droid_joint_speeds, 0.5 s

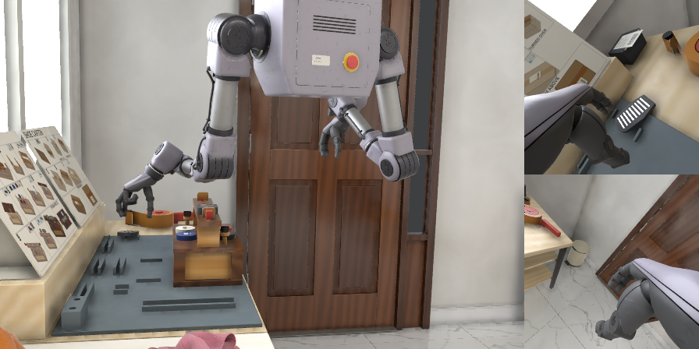R joints -8 15 142 11 -97 12, 380 -300 293, 0 0 -100, 100 0 0, 61, tips 15 9 124, 24 85 125, 5 84 125, -11 40 66, -27 38 59. L joints 12 0 76 -35 -73 57, 504 362 96, -12 8 -99, -60 -80 1, 76, tips 15 -3 125, 25 -94 126, 5 -94 126, -11 -41 66, -27 -37 59. Torso joints 584. Base. Camera -1231 726 438, 90 -42 -12, -42 -91 2

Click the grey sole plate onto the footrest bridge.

[0.00, 0.00, 0.00, 0.00, 0.00, 0.00, 0.37, 0.000, 0.000, 0.000, 0.000, 0.000, 0.000, 0.000, 0.000, 0.000, 0.000, 0.000, 0.000, 0.000, 0.000, 0.000, 0.37, 0.05, -0.75, -0.08, 0.16, 0.40, 0.19, 0.000, 0.014, 0.000, 0.000, -0.001, -0.002, 0.000, 0.001, 0.000, 0.000, 0.000, 0.000, 0.000, -0.001, 0.000, 0.000, 0.000, 0.000, 0.000]
